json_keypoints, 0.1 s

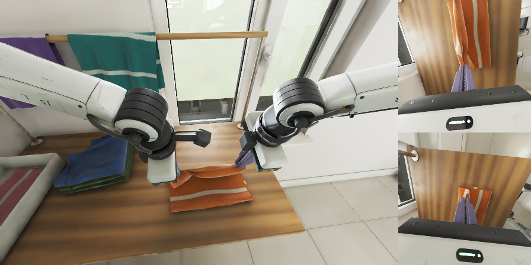R 428 -125 94, 26 11 -96, -96 -11 -27, 3. L 401 69 93, 28 -4 -96, -95 -13 -27, 3. Base. Head 0 42. Camera 154 0 466, 74 0 -67, 0 -100 0
{"right": {"points": [396.9, -138.4, 208.9, 439.3, -124.2, 96.9, 417.7, -126.6, 90.7]}, "left": {"points": [367.2, 73.8, 208.2, 390.1, 67.6, 90.0, 411.8, 70.5, 96.2]}, "base": [0.0, 0.0, 0.000], "head": [0.000, 0.734]}

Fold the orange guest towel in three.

{"right": {"points": [378.5, -142.2, 190.7, 421.9, -128.1, 79.3, 402.9, -130.3, 73.4]}, "left": {"points": [347.8, 71.9, 190.5, 374.2, 66.8, 73.1, 393.2, 69.3, 79.0]}, "base": [0.1, 0.0, 0.000], "head": [-0.002, 0.733]}
